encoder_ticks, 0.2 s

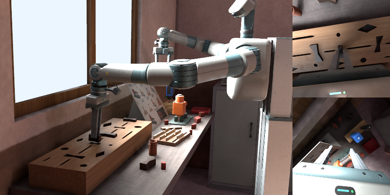R joints 101 75 -85 102 -84 105 -92, 515 -522 290, 0 0 -100, -87 -50 0, 73. L joints 82 54 -84 75 85 -83 11, 698 479 125, 9 -2 -100, 16 99 0, 15. Torso joints 696. Base. Camera 302 1882 528, 13 -98 -17, -99 -14 2
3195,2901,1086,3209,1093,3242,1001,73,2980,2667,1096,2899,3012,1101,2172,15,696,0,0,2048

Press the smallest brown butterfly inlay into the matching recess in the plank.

3195,2901,1085,3209,1093,3241,1001,73,2977,2671,1096,2908,3007,1109,2177,0,696,0,0,2048
